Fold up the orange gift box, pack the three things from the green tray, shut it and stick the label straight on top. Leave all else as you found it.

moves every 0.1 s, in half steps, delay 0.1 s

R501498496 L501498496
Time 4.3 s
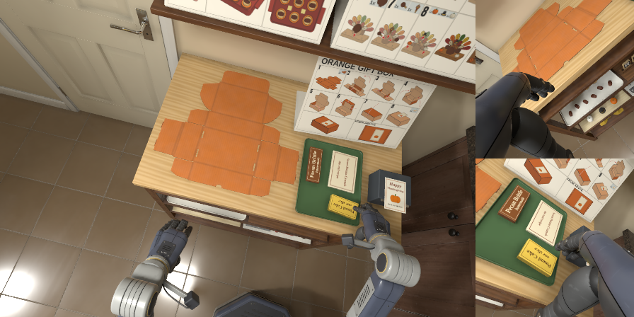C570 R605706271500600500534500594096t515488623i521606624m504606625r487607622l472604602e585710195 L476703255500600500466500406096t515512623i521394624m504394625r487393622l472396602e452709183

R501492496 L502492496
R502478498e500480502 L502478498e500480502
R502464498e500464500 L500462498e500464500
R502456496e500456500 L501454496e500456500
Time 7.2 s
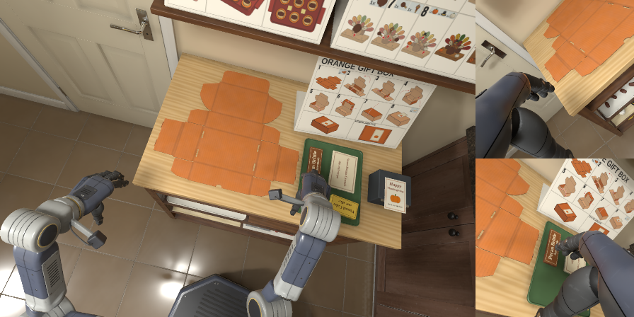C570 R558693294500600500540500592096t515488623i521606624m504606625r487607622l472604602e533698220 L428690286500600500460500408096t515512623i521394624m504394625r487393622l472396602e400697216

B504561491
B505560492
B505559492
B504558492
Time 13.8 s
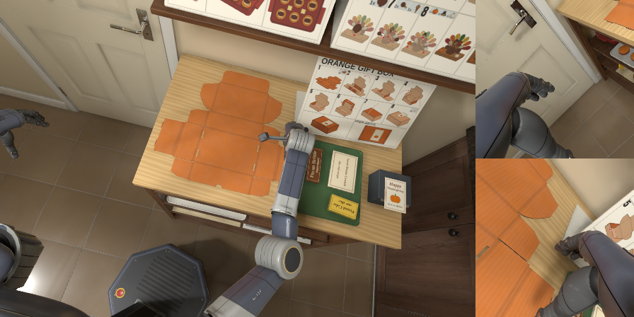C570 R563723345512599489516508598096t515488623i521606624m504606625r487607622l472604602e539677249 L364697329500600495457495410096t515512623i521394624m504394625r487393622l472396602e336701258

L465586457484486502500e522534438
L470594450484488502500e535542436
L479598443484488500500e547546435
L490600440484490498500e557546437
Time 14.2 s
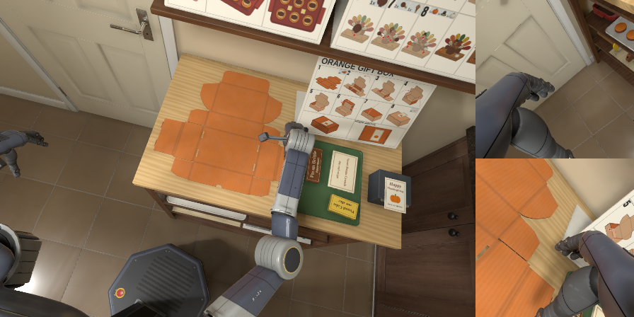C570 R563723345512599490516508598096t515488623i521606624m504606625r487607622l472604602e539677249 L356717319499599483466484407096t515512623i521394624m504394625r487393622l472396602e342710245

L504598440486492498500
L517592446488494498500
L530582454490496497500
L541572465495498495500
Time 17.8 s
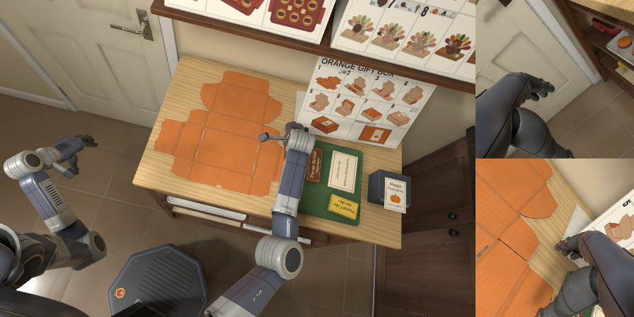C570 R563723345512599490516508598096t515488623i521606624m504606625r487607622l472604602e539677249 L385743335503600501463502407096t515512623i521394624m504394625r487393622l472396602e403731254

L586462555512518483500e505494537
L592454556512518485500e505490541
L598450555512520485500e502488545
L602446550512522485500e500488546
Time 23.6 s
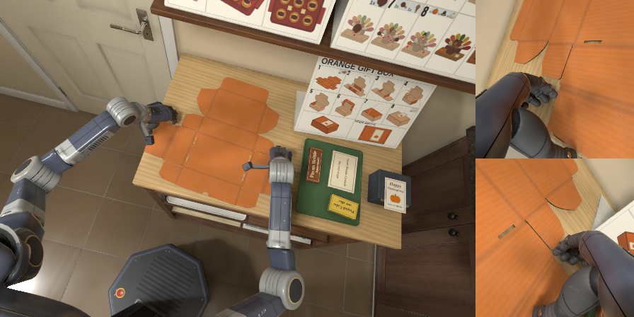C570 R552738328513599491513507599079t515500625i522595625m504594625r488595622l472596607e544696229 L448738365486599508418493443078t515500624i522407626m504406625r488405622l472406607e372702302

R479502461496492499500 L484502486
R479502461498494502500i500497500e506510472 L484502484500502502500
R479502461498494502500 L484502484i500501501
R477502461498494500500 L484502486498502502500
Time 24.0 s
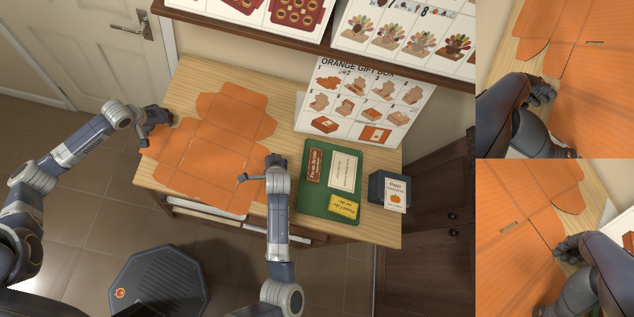C570 R548738320514599491508508599078t515500625i521593626m504594625r488595622l472596607e545699222 L445738362486599507417492444079t515500624i521407625m504406625r488405622l472406607e370703299

R477502463498494500500i500498500 L482502486
R478502465498494502500i500499500 L484502484
R479502463498494502500 L484502484500502502500
R477502463498494500500i501500500 L484502484i501504500
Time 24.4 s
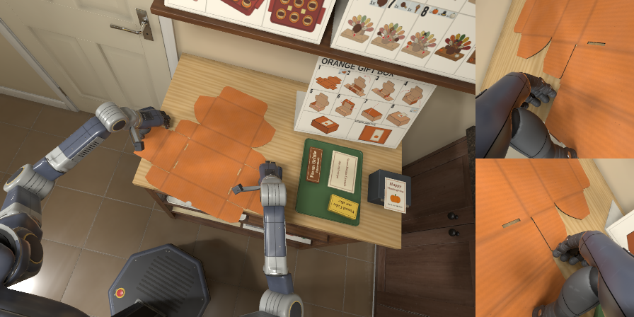C570 R543738312514599492503508600078t515500625i520593625m504594625r488595622l472596607e545703215 L442738359486599507417492445080t515500624i520405626m504406625r488405622l472406607e367705297

R477502463498494500500 L484502484498502502500
R482502467496494499500 L488502486
R487500476 L489502489
R497488490498498500500 L497490496
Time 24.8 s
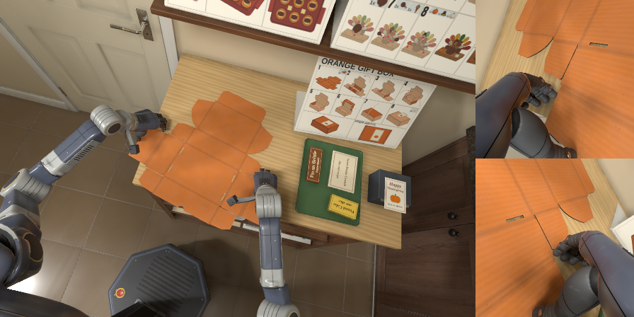C570 R539738305515599492499508600079t515500625i521594625m504594625r488595622l472596607e544707209 L439738357486599508416492446079t515500624i521407626m504406625r488405622l472406607e365706294

R508474499i501498501e515480508 L501474504e499480520
R510476503i500500501 L503474506i500499500
Ri500501500 Li500498500
Li500498500
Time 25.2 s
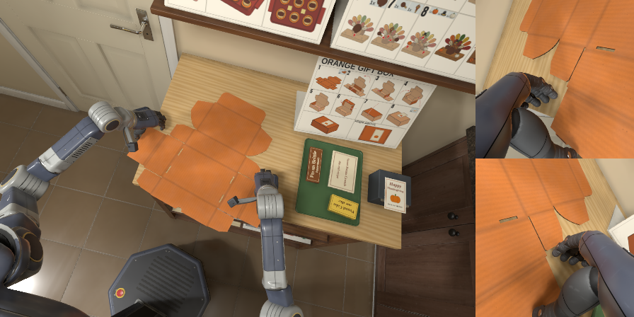C570 R539734304515599492498509600078t515500625i521593626m504594625r488595622l472596607e545704209 L439734357485599507416491446078t515500624i521408626m504406625r488405622l472406607e365704296

hold
R498498498500498502500 L499498496t500497500i500501500m500502500r500502500l500503501
R481496504503490504500 L495494473501502494500t500489500i500510500m500511500r500511500l500511502
R462492511507478509500 L491490444502502484500t500488500i500510500m500512500r500512500l500513501
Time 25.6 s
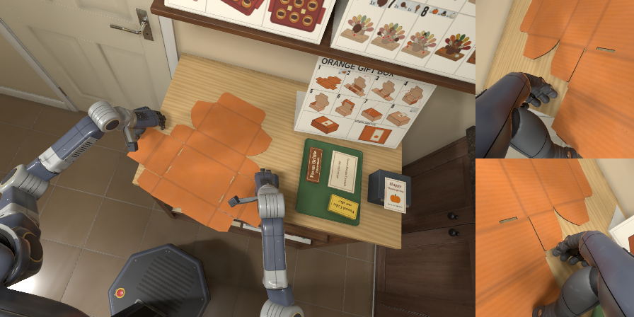C570 R539734305514599492497509600079t515500625i521594626m504594625r488595622l472596607e546704210 L439734356486599507416492446076t515498624i521408626m504408626r488407622l472409609e365704296

R446490513509470511500 L487484418501502478500t500488500i500510500m500512500r500512500l500511500
R442488515509468511500 L485480401501502474500t500491500i500509500m500505500r500505500l500503500e476554404
R439490520508468513500 L489482396502502472500t500497500i500504500m500505500r500505500l500501500e488558388
R440492527508468513500 L496486395502504472500t500498500i500504500m500504500r500504500e510558374
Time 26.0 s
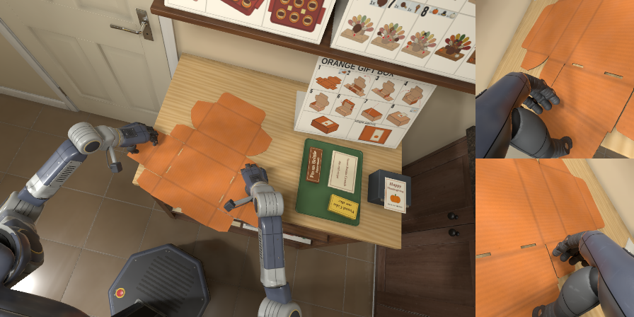C570 R527732309506600500474502597079t515500625i521594625m504594625r488595622l472596607e544705211 L437731338504600509415508447048t515484624i521422626m504421626r488420622l472421609e360714279

R445494533507470511500 L508494406503506478500t500496499i500504499m500503499e530552381
R451498538503474506500 L520500422504506482500t500499500i500502500m500501500e531534401
R456500543501476504500 L525504433506506487500e483500431
R462500543502480502500 L522506442506506489500t500501500e408450482
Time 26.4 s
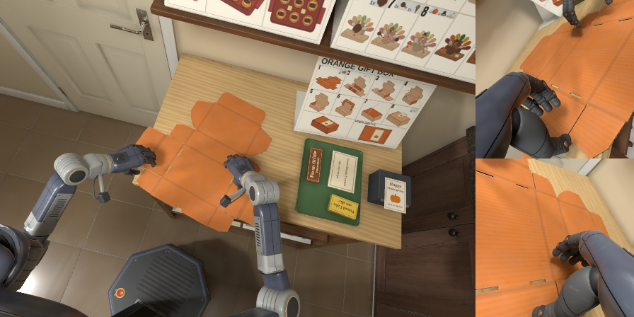C570 R514731317499600504453496588079t515500625i521594625m504594625r488595622l472596607e543704219 L440729319521597513416524451043t515482624i521425626m504424625r488424622l472421609e365725253

R468502542500486500500 L517508448503506490500e385424513
R472502543498488500500 L517508450503504490500e411428519
R474504545498488500500 L520508452504504488500e437440516
R468506558498484498500 L525516447506504487500e448444515
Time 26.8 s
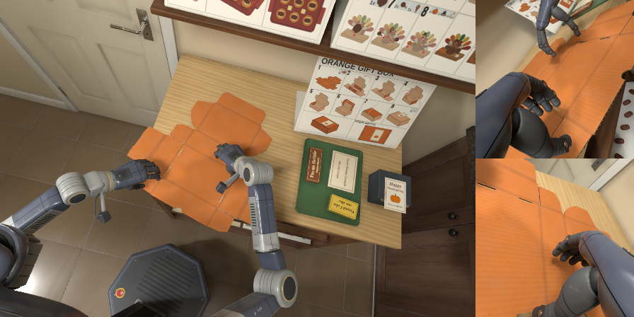C570 R508732327498600502443497582079t515500625i521594625m504594625r488595622l472596607e541699230 L445731308528595515417532455043t515482624i521424626m504424626r488424622l472421609e345712252

R458508575497478496500 L530526437508504485500e456446516
R459514567496482498500 L524536455508502485500e472462515
R472520545500488498500 L510544483506498487500e489482511
R487528523502494498500 L502536496503498492500e497494508
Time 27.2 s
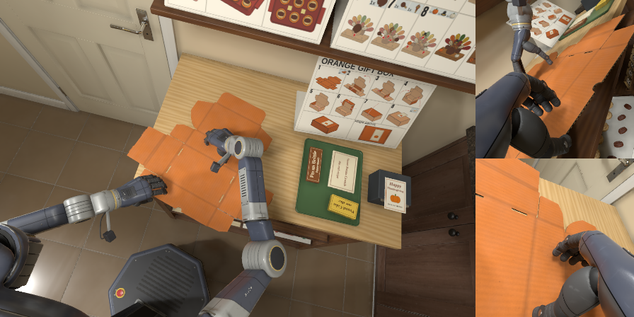C570 R499735341500600499432501574079t515500625i521594625m504594625r488595622l472596607e533691248 L451737298538590520420543459043t515483624i521424626m504424626r488424622l472421609e336701254

R497530506 L502514498e499498506
R501522496 Le501500504
R503516492498500500500
Rt500499500
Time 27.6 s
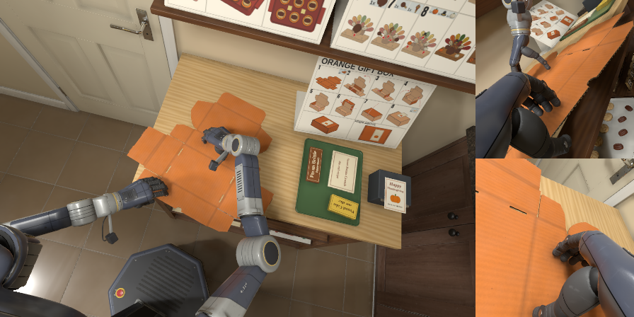C570 R498738344500600501431499572078t515500625i521594625m504593625r488595622l472596607e529691251 L451740298540589521421546459043t515483624i521424626m504424626r488424622l472421609e335700255

Rm500501501
hold
Rm500502501
Rt500493499i500506500m500509501r500505500l500504498 L502498502
Rt500491499m500510501r500506500 L508498515502498498500e506504517
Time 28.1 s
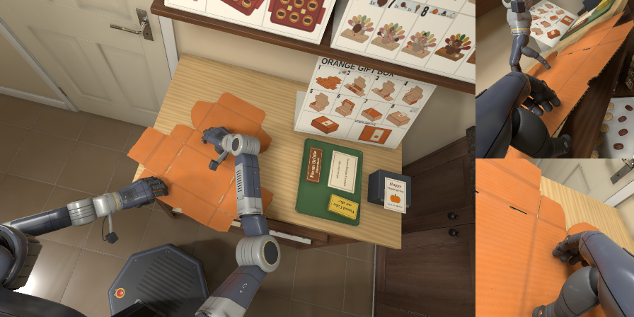C570 R498738344500600501431499572078t515500625i521594625m504593625r488595622l472596607e529691251 L451740298540589521421545458043t515483624i521424626m504424626r488424622l472421609e335701255

Rt500491499m500512501 L515492524502496498500e508504531
Rt500498500m500512501 L514470520e501492542
Rt500502501 L506450513e496480546
R499514496m499509500 L505442511e496476546
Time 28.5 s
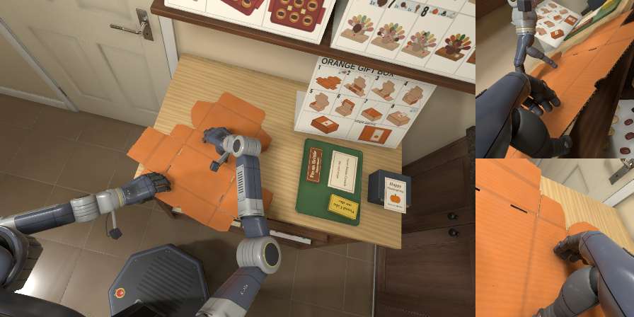C570 R499739344499600502431498572093t515491624i521600625m505599625r488601622l472600605e529691250 L453737302541589522422546458045t516484624i521424626m504424626r488424622l472421609e336700261

Rm499509500 L506438515498500502500t499497501
Rt500502500 L513428524495500509500t499496501
Rt500501500l500503498 L520420533492500515500t498495500
Rt501506502i499497501m500497501l500501500 L527416540489502521500t498493500
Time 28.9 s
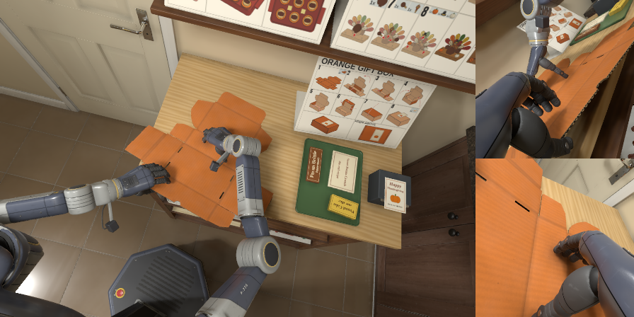C570 R499739344499600501431499572095t514493624i521600625m504605625r488601622l472600605e529691250 L455723306538590520421543456047t516486625i521424626m504424626r488424622l472421609e337692276

Rt501513503i499493502m501494501 L533418545489502523500
Rt501517503i500491502m501492501 L533428543491504519500t499494499
Rt501518503 L522452529494504513500t499495499
Rt500519502i500492501m500492501 L502496498500500500500
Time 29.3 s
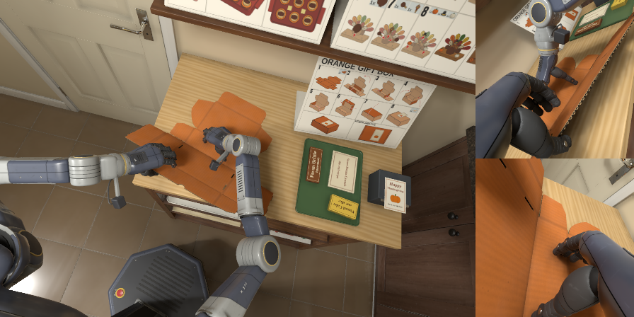C570 R498739344499600501431499572089t515496625i521596627m504604625r488601622l472601604e529691251 L460707315523597512414526455043t514482625i521424626m504424626r488424622l472421609e347669302

L482538471508496487500
Rt500514501i500495500 L469566458511496479500
Rt501510501i500497500 L468578453511496477500t500499500e445616378
Rt501505500i500500499m501498500 L472580452511498479500
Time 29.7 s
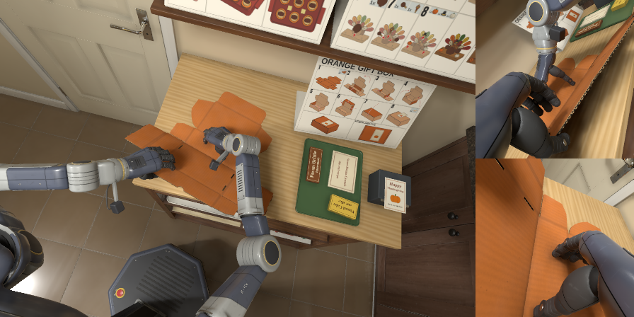C570 R498738344500600500431500572078t514503626i521592627m504599626r488601622l472600604e529691251 L458713311529594516417533455040t514480624i521424626m504424626r488424622l472421609e342680294

Rt501501500i500502500 L476574453510500483500t501500500
Rt501499500i500504500m501500500 L478558453507502491500t501502500
R501508492500500498500t501497499i500505499 L481528461500502500500e485510431
R501482490505498495500t501495499i500505499m500501500 L492480485495500507500t500502500e496488512
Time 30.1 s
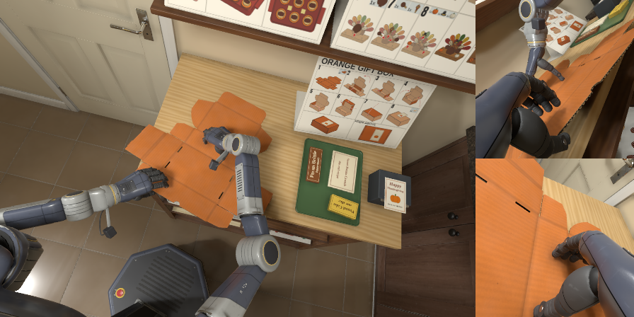C570 R498738344500600500431500572078t514503626i521592627m504598625r488601622l472600604e529691251 L452728301541588523423547458041t515480624i521424626m504424626r488424622l472421609e334696263

R498456484511496489500t501494499i500503499 L506444513492498513500e509470588
R492444467520492484500t500493499i500504499m500502500 L517434543490496517500t500501500e531458633
R484454450525490481500 L526442566490494517500
R480470439527490479500m500501500 L534466583492492513500
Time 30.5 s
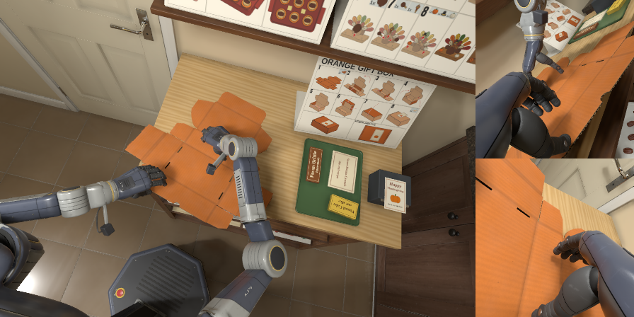C570 R498731341508599509428499570088t515496625i521598626m504599625r488601622l472600604e534691246 L452720304533592518420538454042t515482624i521424626m504424626r488424622l472421609e336691277

R478480437527488481500 L536486595493490509500
R476484436527488481500e521526444 L535496601493488509500e555462576
R476484436527488481500 L535498603495488509500e556460568
R476484436525486481500 L535498605495488509500e559462560
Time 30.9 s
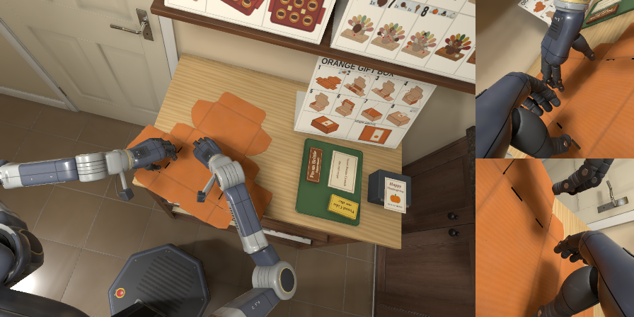C570 R494725328521593531423496563092t515493625i521600625m504600625r488601622l472600604e541698232 L460715324523596514420527446043t515482624i521424626m504424626r488424622l472421609e348681299

R478486439525488481500 L533498603495488509500e560466552
R478488439527488481500 L533496603495488509500e563470546
R476492436527488481500 L533498603495490509500e567474541
R476508434525488481500 L533498603495490509500e572478536
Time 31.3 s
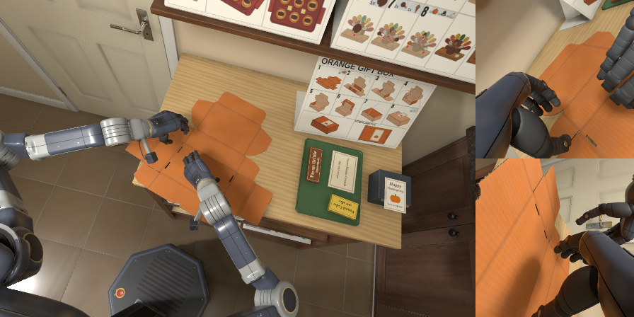C570 R489722315530580552416496555092t515493625i521600625m504600625r488601622l472600604e542705219 L467715348515598510424518438043t515482624i521424626m504424626r488424622l472421609e362673311

R479530441522490485500 L531498603495488509500e580478533
R483558457513494492500 L531500605495488509500e587482527
R487574476504498497500 L529500601495488509500e594484522
R493562489 L525500588497490508500e591486516
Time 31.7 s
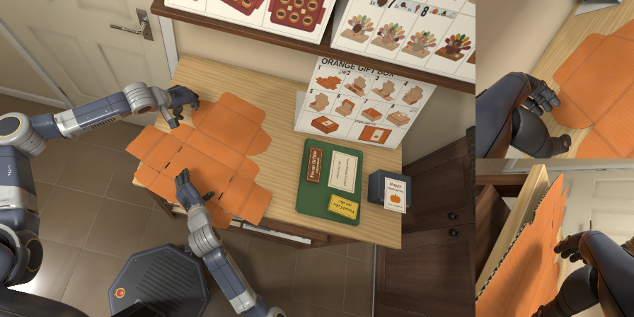C570 R485728304534567566412497548092t515493625i521600625m504600625r488601622l472600604e537714202 L475715371507600505428509431043t515482624i521424626m504424626r488424622l472421609e380668319

R499542496 L517502569499492506500e576492508
R501534496 L508502535499496504500
R499528496
R499516496
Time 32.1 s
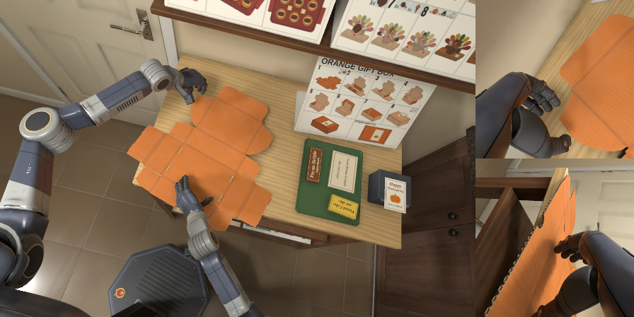C570 R484739303534567566412497548092t515493625i520601625m504600625r488601622l472600604e534717196 L480715385503600501431503427043t515482624i521424626m504424626r488424622l472421609e395666321

hold
Rt504501500i503499501
Rt505501500
Rt506501500i504500501 L498500500
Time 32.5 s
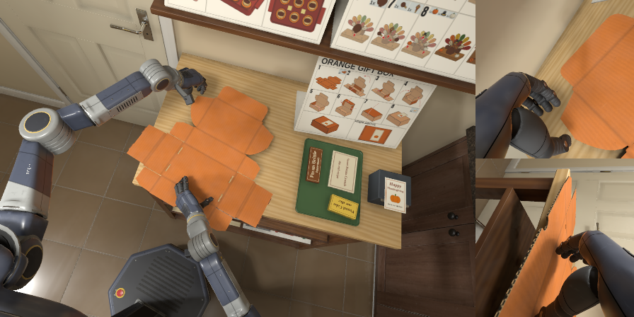C570 R483739303533566567412496548093t511493624i517600625m504600625r488601622l472600604e534717195 L479715385502600502431503427043t515482624i521424626m504424626r488424622l472421609e395666321

Rt507502501
Ri505499500 L496498499
Rt508502501 L496498501
Ri506499500
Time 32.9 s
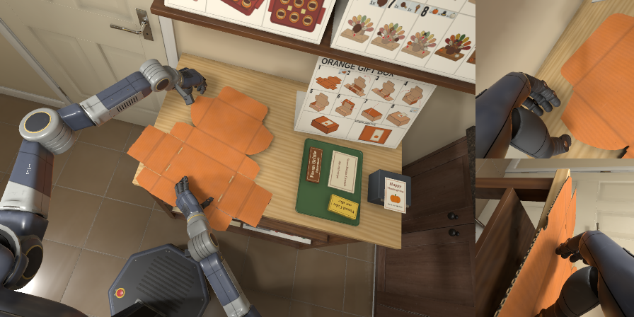C570 R484739303533566567412496548093t512493624i517600626m504600625r488601622l472600604e534717195 L479715385502600502431503427043t515482624i521424626m504424626r488424622l472421609e395666321

Rt509502501i506499500
Rt509503501i507499501 L500500498
Rt509503501
Rt509503501i507498501 Lt508496501i500494500m500498500
Rt510503501i508498501 Lt535479496i501478498m500488502r499492501l499499500
